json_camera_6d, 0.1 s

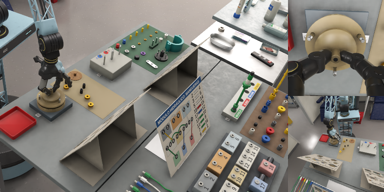R -447 -28 1604, -18 73 66, 56 -48 68, 11, tips 0 -19 175, 30 96 176, 0 15 177, -30 95 176. Base. Camera 1239, 18 -72 -67
{"arm": {"position": [-0.447, -0.028, 1.604], "rotation": [-0.808, -0.493, 0.323, 0.562, -0.478, 0.675], "gripper": 0.011, "thumb": [0.000, -0.019, 0.175], "index": [0.030, 0.096, 0.176], "middle": [0.000, 0.015, 0.177], "ring": [-0.030, 0.095, 0.176]}, "base": [0.000, 0.000, 0.000]}

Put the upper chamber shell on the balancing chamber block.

{"arm": {"position": [-0.449, -0.022, 1.610], "rotation": [-0.808, -0.492, 0.325, 0.562, -0.478, 0.675], "gripper": 0.000, "thumb": [0.000, 0.015, 0.156], "index": [0.030, 0.095, 0.176], "middle": [0.000, -0.034, 0.144], "ring": [-0.030, 0.094, 0.176]}, "base": [0.000, 0.000, 0.000]}
